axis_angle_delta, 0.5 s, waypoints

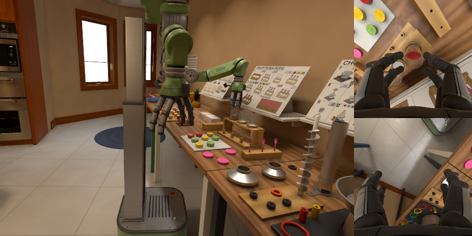R 67 -603 237, 0 0 -100, 71 70 0, 126, tips 18 -74 147, 18 74 147, -18 74 147, -18 -74 147. L 509 3 200, 0 0 -100, 53 85 0, 41, tips 18 29 147, 18 -28 146, -18 -29 147, -18 28 146. Base. Camera 18 -1222 415, 9 97 -24, 100 -8 5

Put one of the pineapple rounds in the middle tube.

right position: -0.1 0.0 0.0; index: 0.0 0.0 0.0; middle: 0.0 0.0 0.0
left position: -7.7 -2.6 0.1; rotation: 0.12 -0.02 -0.99 1.6; gripper: 4.3; thumb: 0.0 0.0 0.0; index: 0.0 -0.2 0.1; middle: 0.0 -0.1 0.0; ring: 0.0 0.2 0.1
base: 0.0 0.0 0.0
